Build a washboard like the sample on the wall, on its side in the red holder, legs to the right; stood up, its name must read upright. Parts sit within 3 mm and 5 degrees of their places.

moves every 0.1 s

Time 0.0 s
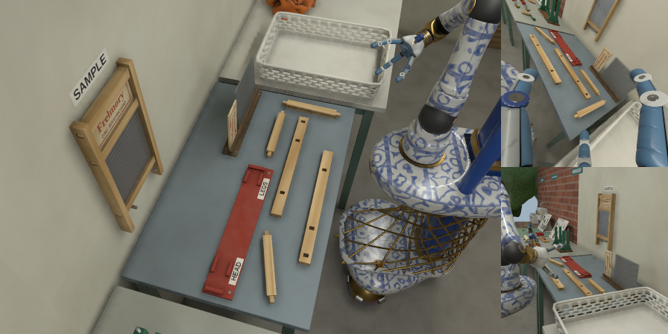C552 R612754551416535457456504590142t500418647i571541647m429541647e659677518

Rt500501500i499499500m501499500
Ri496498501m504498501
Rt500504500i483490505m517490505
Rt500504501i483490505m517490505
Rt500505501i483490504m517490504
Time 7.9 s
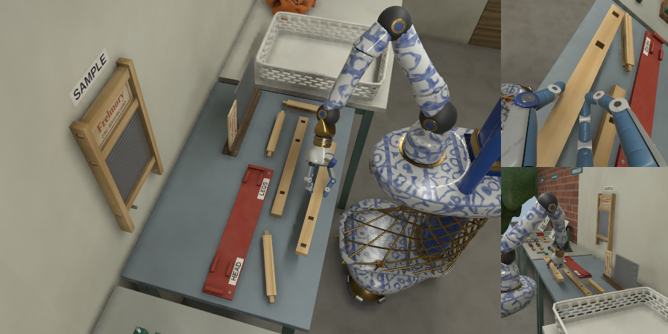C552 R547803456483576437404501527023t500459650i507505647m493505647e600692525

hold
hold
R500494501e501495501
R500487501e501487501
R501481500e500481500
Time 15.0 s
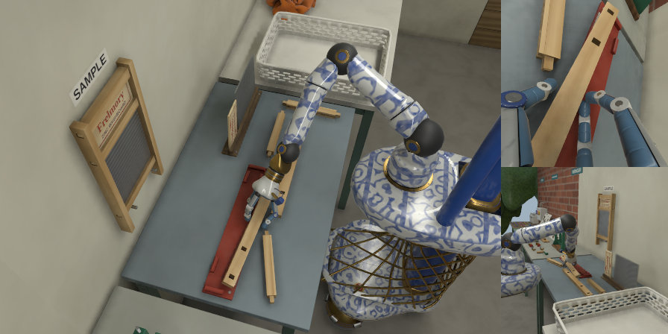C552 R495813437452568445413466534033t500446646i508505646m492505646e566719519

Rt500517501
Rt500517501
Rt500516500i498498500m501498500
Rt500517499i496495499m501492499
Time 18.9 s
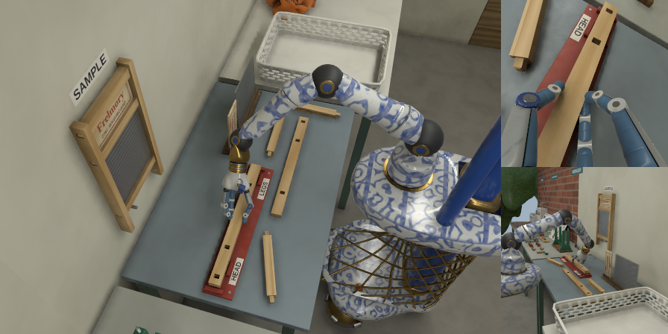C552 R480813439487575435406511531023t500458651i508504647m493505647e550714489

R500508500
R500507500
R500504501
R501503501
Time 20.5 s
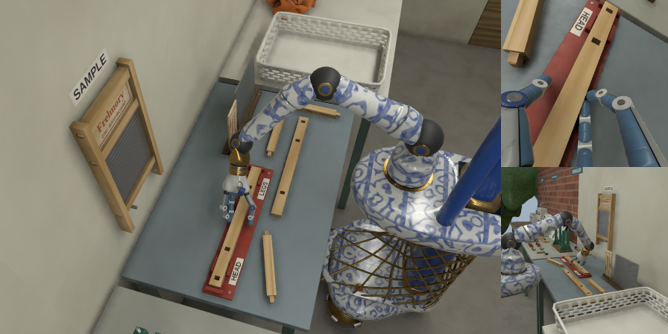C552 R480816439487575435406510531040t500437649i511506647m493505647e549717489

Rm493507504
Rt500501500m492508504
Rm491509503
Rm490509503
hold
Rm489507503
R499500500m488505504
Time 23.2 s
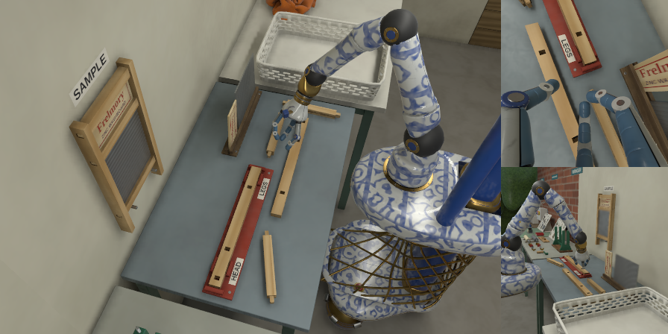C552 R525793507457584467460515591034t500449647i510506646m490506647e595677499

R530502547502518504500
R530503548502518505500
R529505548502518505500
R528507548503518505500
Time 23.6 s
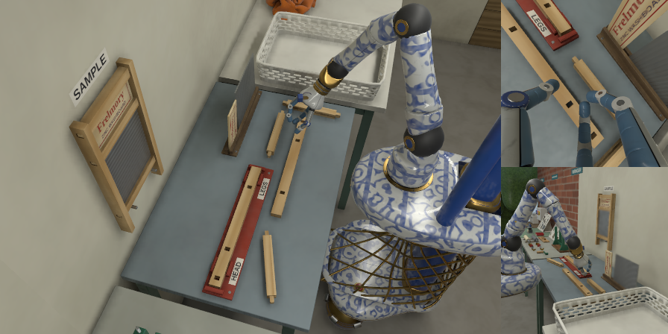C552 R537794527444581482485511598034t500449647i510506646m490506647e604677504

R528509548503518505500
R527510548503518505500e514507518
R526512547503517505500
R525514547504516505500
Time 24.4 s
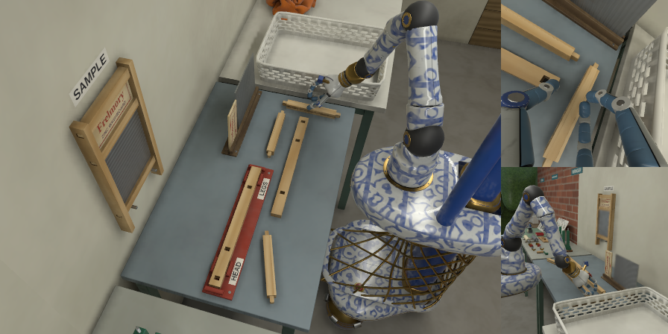C552 R558804565434573518528502596034t500449647i510506646m490506647e616686521

R506506516503505501500
R503502508502503501500
hold
hold
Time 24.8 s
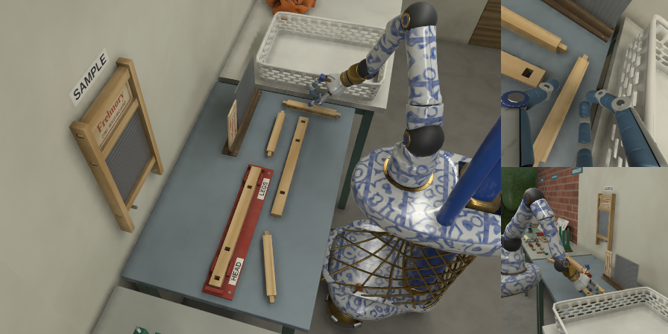C552 R559806569434572522532500595034t500449647i510506646m490506647e616688523

R500500500
hold
hold
R500504498
R500510497500500499500
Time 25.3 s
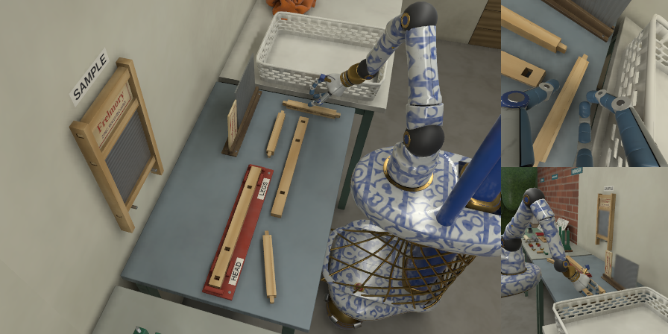C552 R559806569434572523533500595034t500449647i510506646m490506647e616688523

R501517496
R501522496
R500521497
R500518499
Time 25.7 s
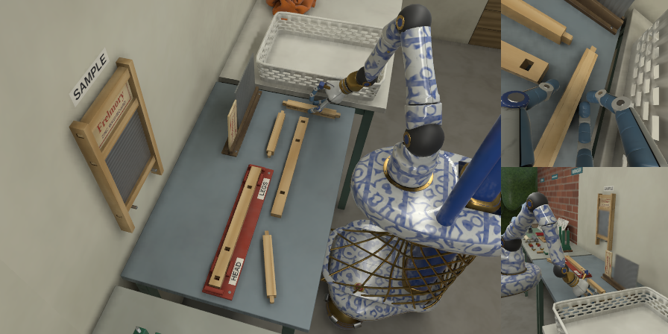C552 R560814568434572522532500595034t500449647i510506646m490506647e614693528

R500512500
R501507500e502505504
hold
Rm499500499
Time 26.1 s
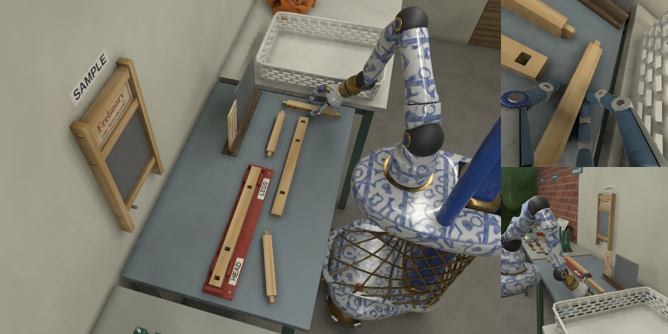C552 R560818568435572523533500595033t500449647i510506646m491506647e615696530

Rm497500500
Rm496499500
Rt500511500i497498500m500499501
Rt500516501m501499501
Rt500516501m507496500
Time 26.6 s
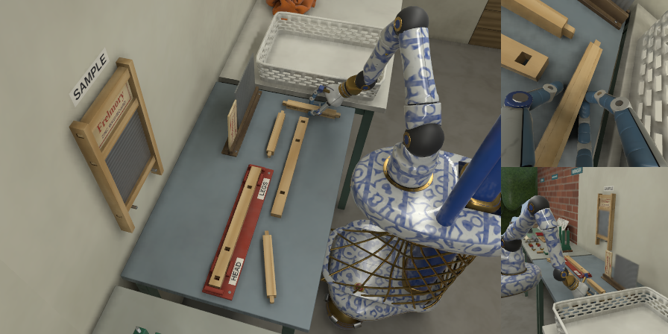C552 R560818568435572523533500595025t500459647i509505647m491505646e615696530

Rt500516500i498499500m507496499
Rt500516499m506497499
Rt500518498i497498499m504496498
Rt500520496i495495498m502494497
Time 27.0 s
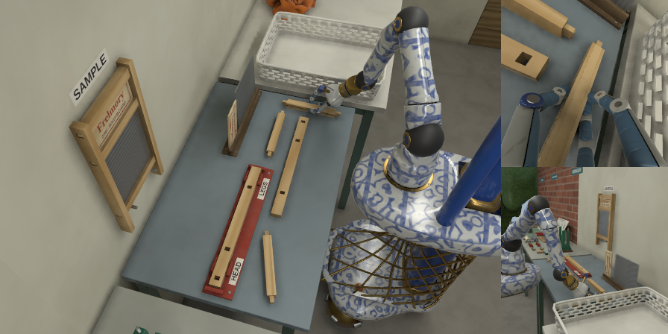C552 R560818568435572523533500595018t500469649i509508648m495507648e615696530

Rt500523493i494491496m500491496
Rt500527489i493487494m496489497
Rt500527488i492483492m496488496
hold
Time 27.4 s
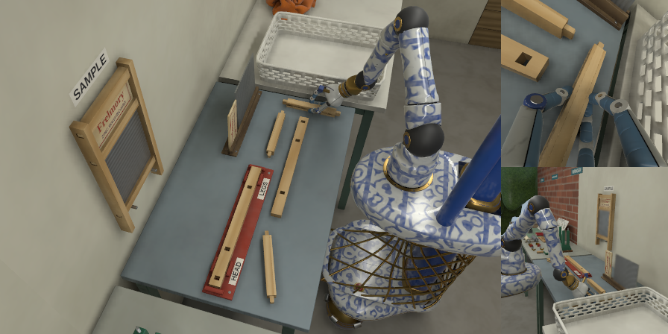C552 R560818568434572523532500595018t500472649i507509648m493509647e615696530

hold
Rt500509497i500492498m501494500
R500500500t500515494i500487497m501489500
R500497500t500521491i499485495m501485499
R499491499t500526488i496483493m501484498
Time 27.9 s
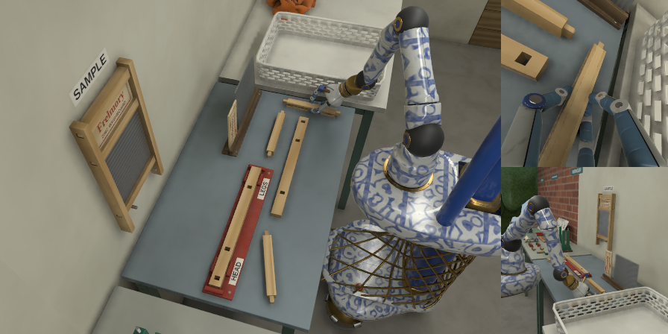C552 R560818568435572523533500595018t500471649i508509648m493508648e615696530

R498482496501498499500t500527488i494482492m503484496
R497473492502496498500i492481491m504483494
R494465485504493497500
R491460479506490495500
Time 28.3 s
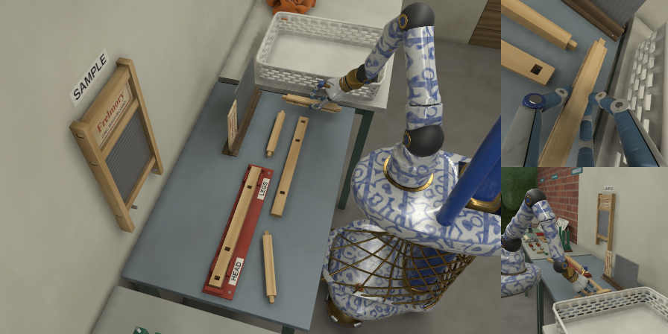C552 R559807564435573521527496596017t500472649i507509647m494508649e615687521

R488457473508487494500
R487458469509485493500
R486460467509484493500
R484462466510483493500
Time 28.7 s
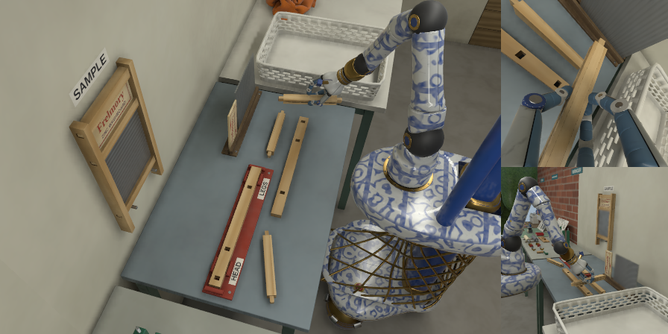C552 R553790552439577518507482598017t500472649i507509647m494508649e614674502

R484465466510483493500
R484469466510484493500
R484472467510484493500
R483474467510484493500
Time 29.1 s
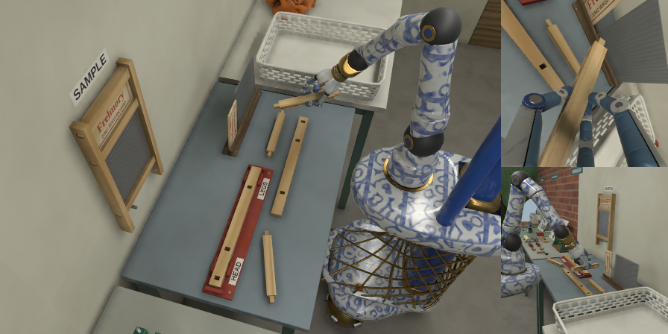C552 R547777538443581516481468593017t500472649i507509647m494508649e615667483

R483476468510484493500
R483478467510483493500
R483481467510483493500
R483483467510484493500
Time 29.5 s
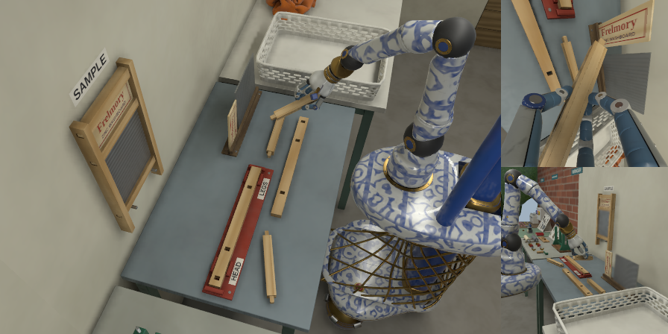C552 R540768525448584516457458580017t500472649i507509647m494508649e618665470

R482486467510484493500
R482488467509484494500
R482489467509484494500
R483491467510483494500
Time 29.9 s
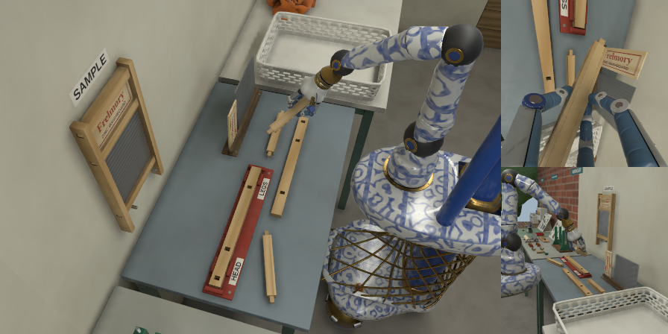C552 R532763511453587517436453561017t500472649i507509647m494508649e619665463

R482493466510483494500
R481495466509483494500
R482497466509483494500
R482498466509483495500
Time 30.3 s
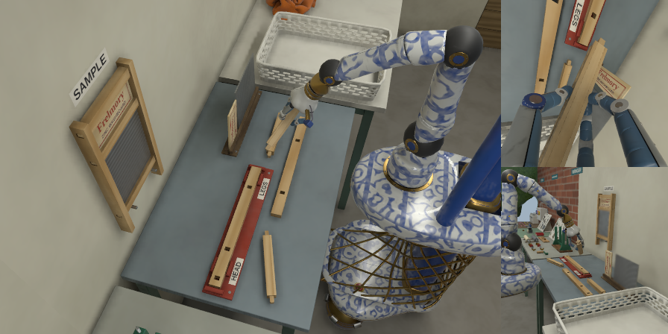C552 R526761499456588518421453540017t500472649i507509647m494508649e618665462

R481499465509483495500
R481500465509483495500
R481502465509483496500
R482504464509483496500
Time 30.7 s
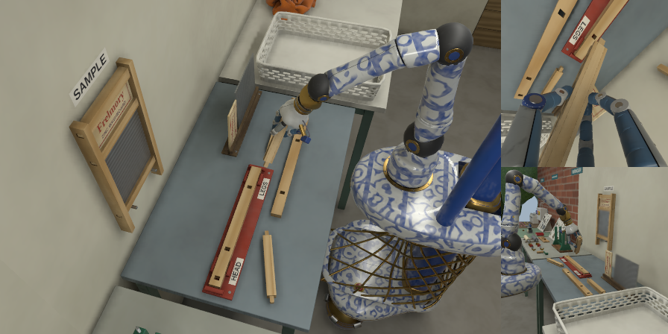C552 R517761483459589520410456509017t500472649i507509647m494508649e613665466

R482505464509483496500e476504520
R481506464509483496500e472506520
R481506464509483497500e470508515
R482508462510482497500e468510509
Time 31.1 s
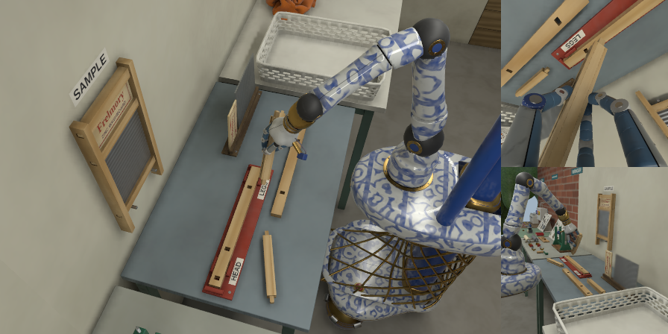C552 R508763468459589522409463481017t500472649i507509647m494508649e602668474

R482508462510482498500e467512506
R481509463509483499500
R482510463509483499500
R482510462510482499500
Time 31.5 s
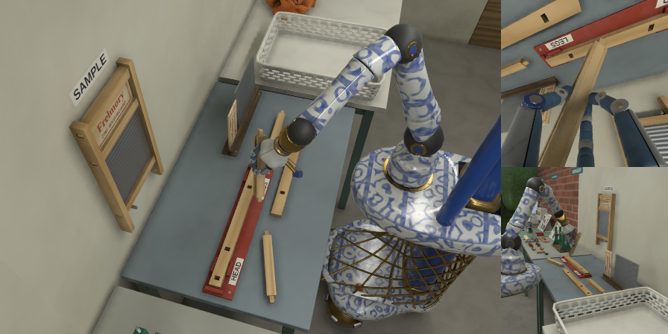C552 R500767453456587524417471453017t500472649i507509647m494508649e588673475

R482510461510482500500
R482511462510483501500
R483512461510483502500
R483512461510482502500
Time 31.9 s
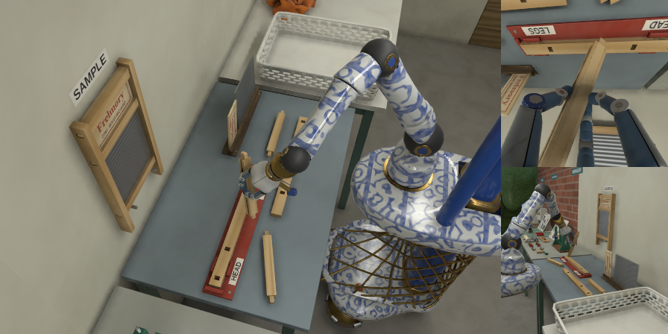C552 R491772437450583525431480430017t500472649i507509647m494508649e575680470

R483512460510482503500e474520482
R483512461510483504500
R483512461510484504500
R484511461510484505500
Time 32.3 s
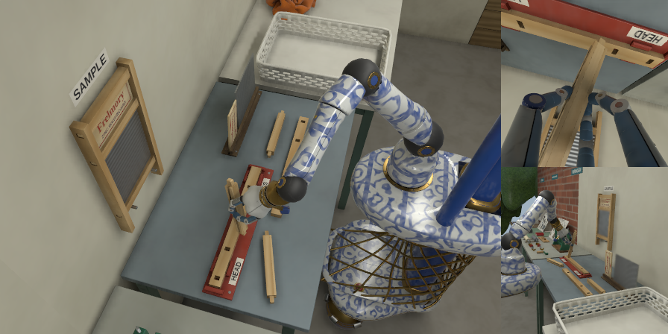C552 R483777420441577524451490413017t500472649i507509647m494508649e564689461

R486510465509485505500
R488508470508487505500
R491505479506491504500
R495503487504494503500
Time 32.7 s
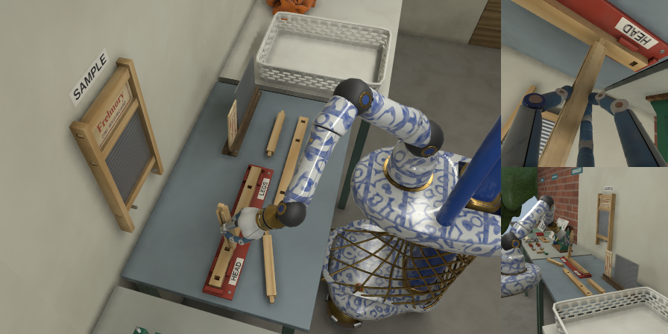C552 R477780407433571521468499405017t500472649i507509647m494508649e559695452

R498501495
hold
R500500500
hold
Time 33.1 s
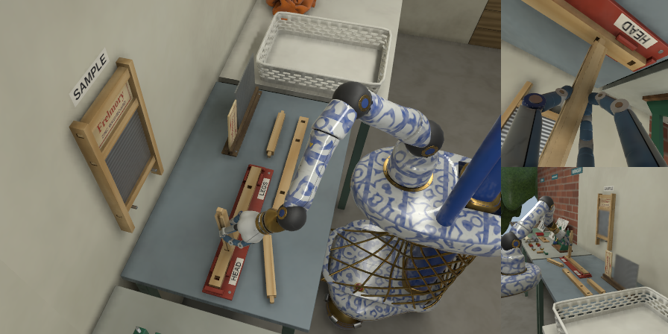C552 R477781406431570521471500404017t500472649i507509647m494508649e559696451

hold
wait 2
R500499501501500501500
R500500502501499502500
R500502503500497503500
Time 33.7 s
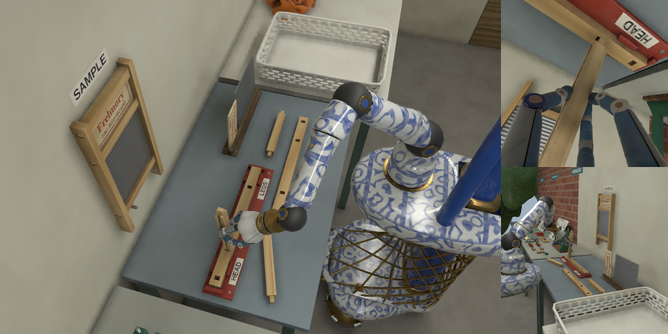C552 R477781406430569521471500404017t500472649i507509647m494508649e559696451

R500503504500496504500
R500503504501497504500
R500503503501497504500
R500503503500497503500
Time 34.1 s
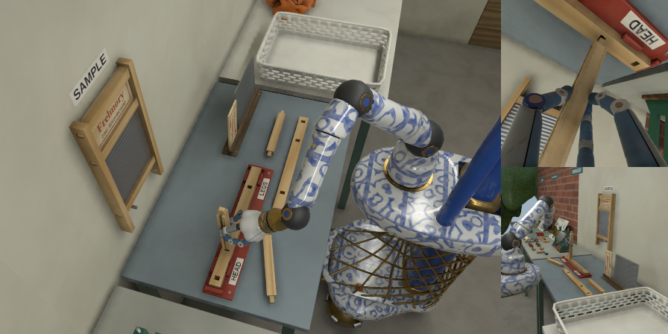C552 R476782407426564518476499403017t500472649i507509647m494508649e560695452

R501504503500498502500
R501504501500499501500
R500505499
R500505500e496504502
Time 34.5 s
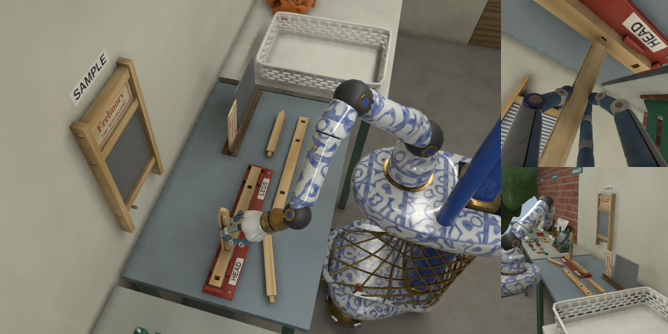C552 R477784407424563516478499402017t500472649i507509647m494508649e559695452

R500504500
R500505501
R500505500
R500505500
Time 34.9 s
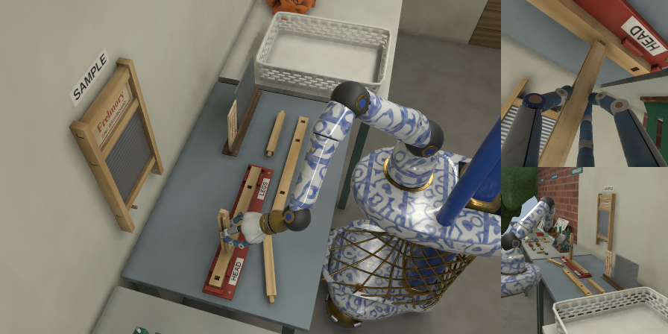C552 R476786407424563516478499402017t500472649i507509647m494508649e558697452

R500504500
R501504500
R501505500
R500505500
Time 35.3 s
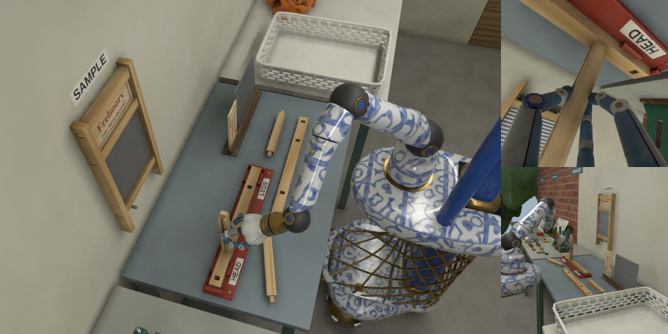C552 R477788407424563516478499402017t500472649i507509647m494508649e557698452

hold
R500499500
hold
hold
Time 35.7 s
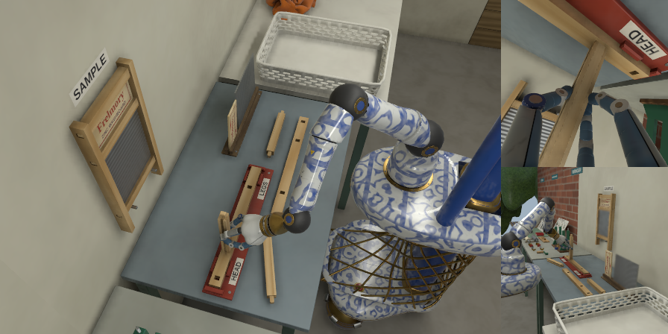C552 R476789407424563516478499402017t500472649i507509647m494508649e557698451

hold
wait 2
Rt500491500i504496499m491499500
Rt500484499i507493498m489497500
Rt500485499i511492499m488495500
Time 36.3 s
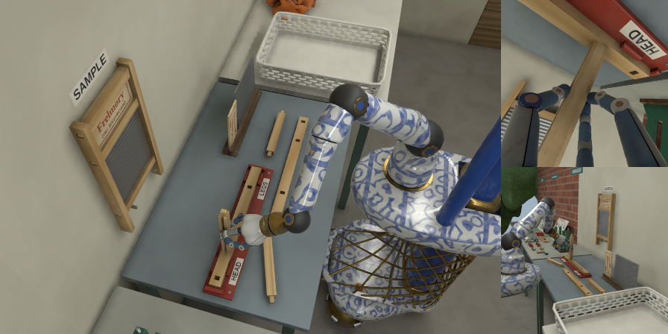C552 R476789407424563516478499402024t500463649i509506646m489505648e557698451

Rt500485498i510494499m493498499
R500501501t500486498i506497500m502501498
Rt500493500i499500501m506503499
Rt500499501i491503501m506502500
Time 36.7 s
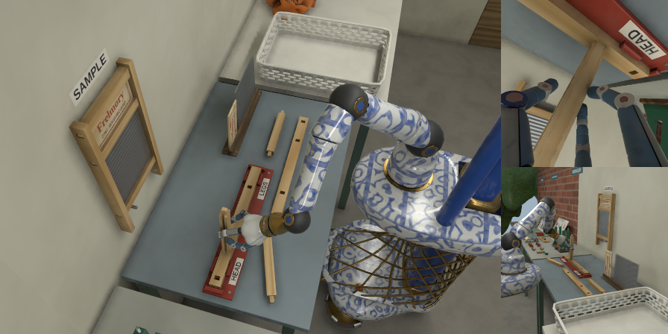C552 R476789407424563516478499402042t500446647i517503646m486505647e557698451

Rt500503501i487506500m504501500
Ri487506500
Ri496501499
R501499500t500501500i503497500
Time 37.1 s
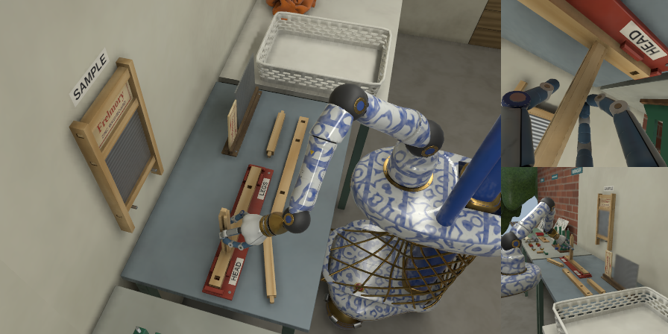C552 R476789408424563516478499402033t500449648i504510647m489506647e557698452

Rt500502500i505496500
Ri504498500
hold
Ri503499500
R501499499i504499500
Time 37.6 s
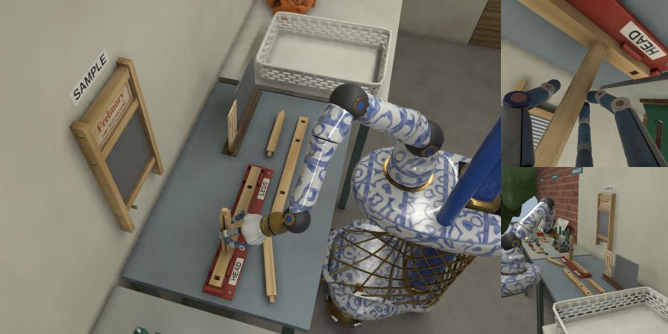C552 R477789408424563516478499402033t500451648i510506647m489506647e557698452

R504498497
R510497495i503499499
R517495494i499500500
R522494494499501498500t500501499
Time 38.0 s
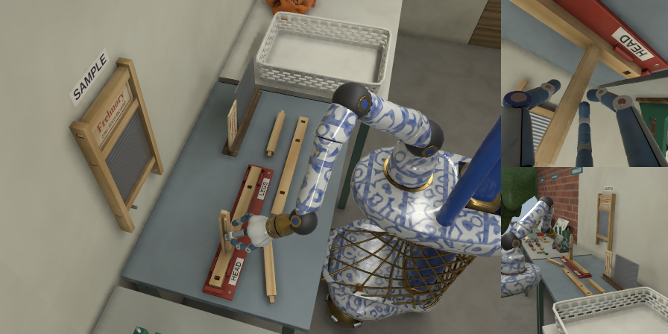C552 R482787405424563516478498402034t500451648i512505646m489506647e559696451

R524495494497502495500i497501500
R521497496494503492500t500501499
R516498498492504490500t500501500i499500500
R511500501490505487500t500501500
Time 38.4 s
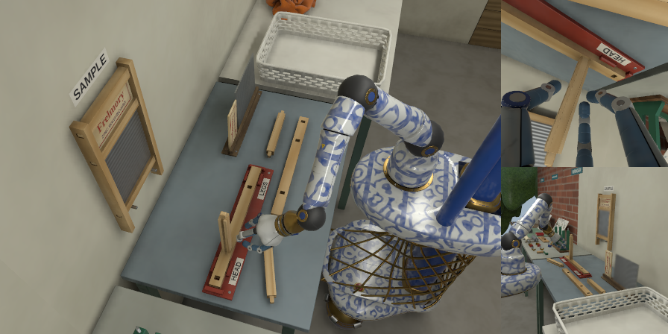C552 R490786404433573513473492404032t500452647i510506646m489506647e562692452

R507501502489506486500
R505502502488507485500
R504503501488508485500
R504504501489508485500e491508519
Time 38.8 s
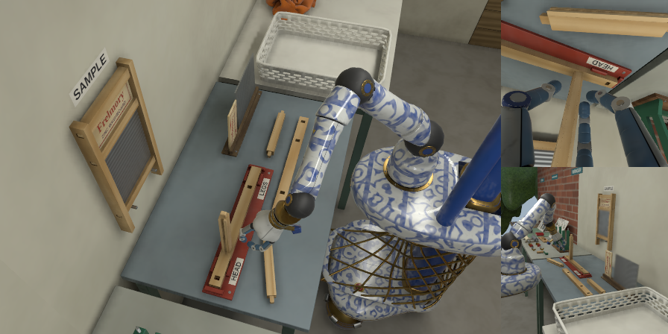C552 R493788404448585507462484409032t500453647i510506647m489506647e561692459

R504504502489508486500e490510520
R504504502489509486500
R504505501489510486500
R504506500489510486500
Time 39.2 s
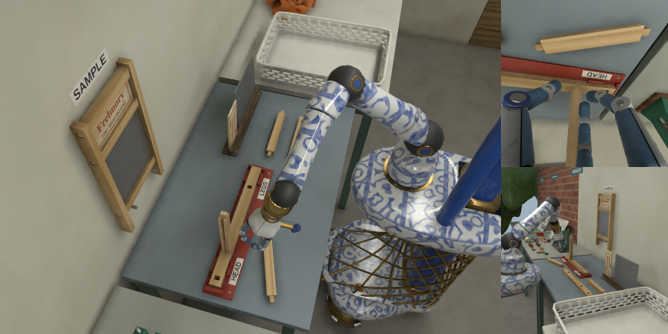C552 R495790404469595497444479420032t500453647i510506647m489506647e557696466

R504506500488509487500
R504506501488510487500
R504507501489510487500
R503507499489511488500
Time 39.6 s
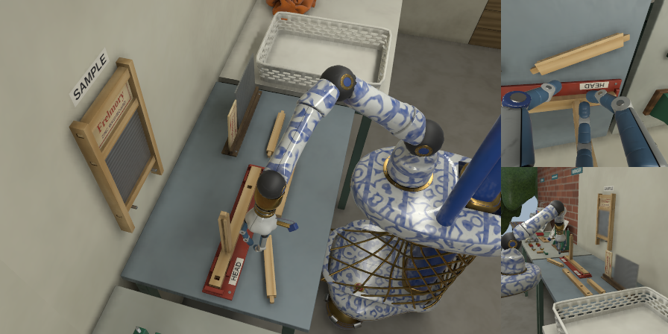C552 R498793404485598484429478433032t500453647i510506647m489506647e554702473

R504507499489511488500
R504507499488511488500
R504508499488511488500
R503509500488512489500e493520520
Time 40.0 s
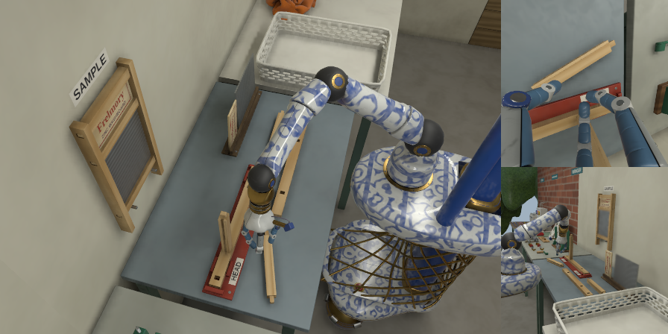C552 R500796403497595469416481449032t500453647i510506647m489506647e551708480

R503508499488512489500
R503509499488512489500
R503509498488512490500
R503509498488512491500
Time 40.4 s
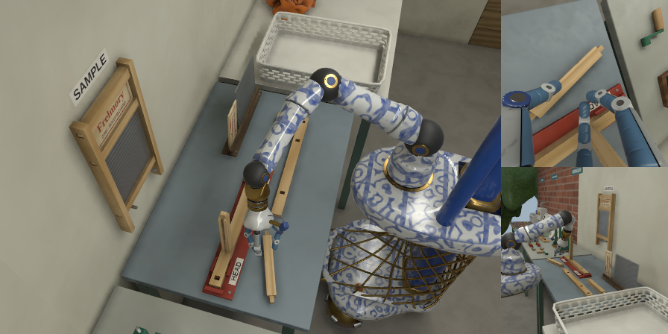C552 R501800401504588453406487468032t500453647i510506647m489506647e549716487

R504509498487512491500
R504509498487512491500
R503510498487512491500
R503509497489511493500
